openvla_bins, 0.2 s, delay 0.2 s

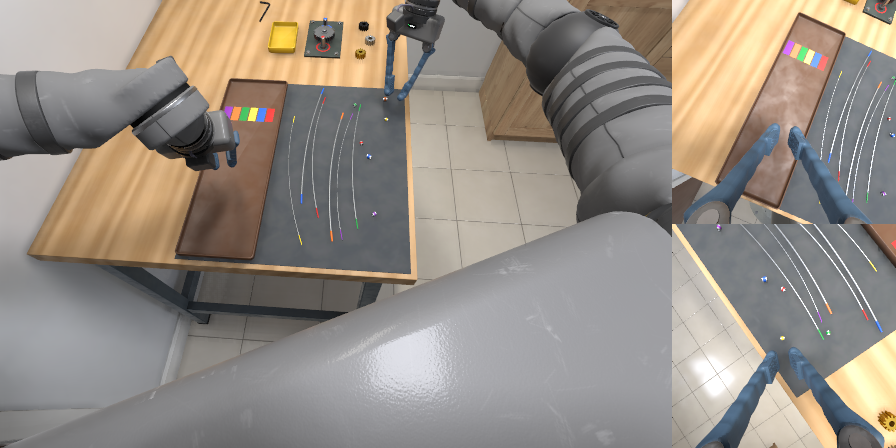R 139 -306 773, -15 68 71, -86 -45 24, 16. L -208 -119 611, -7 4 100, 98 -17 8, 14. Camera 605, 0 -47 -89

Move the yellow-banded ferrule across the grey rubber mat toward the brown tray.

125 135 130 128 127 126 33 128 128 128 128 128 128 29
